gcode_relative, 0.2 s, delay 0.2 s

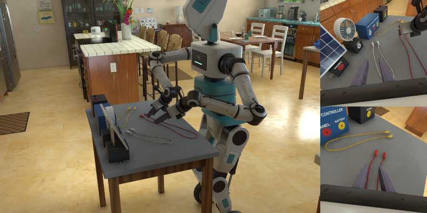R 426 -93 46, 30 -64 -70, -87 -49 8, 34. L 475 248 144, 43 -68 -60, -85 -53 0, 33. Base. Camera 897 1615 736, -28 -90 -34, -95 31 -3

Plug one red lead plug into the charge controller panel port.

T1 G91 G1 X3.4 Y-6.6 Z1.8 A-1.2 B-1.9 C-1.2 S33.5
